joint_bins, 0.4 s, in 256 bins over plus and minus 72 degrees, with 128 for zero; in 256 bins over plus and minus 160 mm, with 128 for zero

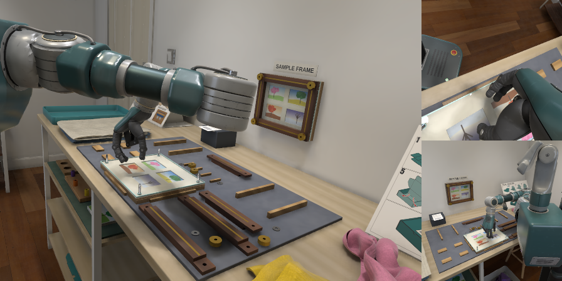R joints 106 109 -111 143 97 -77 -33, 228 -279 892, -19 -25 -95, 34 89 -30, 44, tips 15 18 124, 24 77 125, 6 78 125, -10 40 66, -21 39 60. Torso joints 640. Base. Camera -589 -443 1188, 96 -5 -27, -3 -99 10

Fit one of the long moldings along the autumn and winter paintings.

123 163 135 124 142 105 59 84 128 132 128 128 125 128 128 125 128 128 128 128 128 128 128 129 128 128 128
